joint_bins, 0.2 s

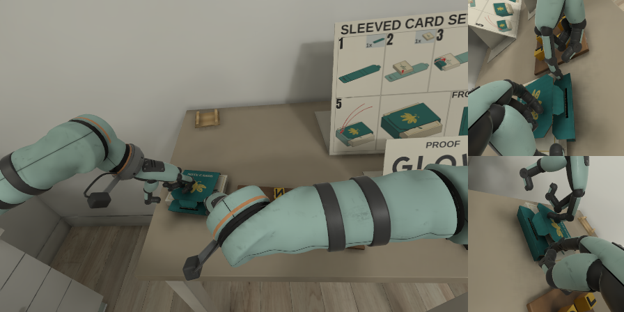R joints 105 18 -82 107 70 -82 101, 409 177 27, 4 5 -100, 72 69 6, 0, tips 28 66 80, 25 91 102, 5 34 54. L joints 16 81 6 129 110 -81 20, 427 300 43, -6 6 -100, -70 71 9, 28, tips 13 -11 90, 13 -68 92, 5 -37 62. Torso joints 132. Base. Head 22 30. Camera 224 36 440, 63 32 -70, 36 -93 -10

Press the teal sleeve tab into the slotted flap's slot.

128 128 128 127 128 129 126 0 128 128 128 128 128 128 128 128 128 128 128 128 128 128 128 128 88 128 128 128 128 128 127 128 128 128 128 128 128 128 128 128
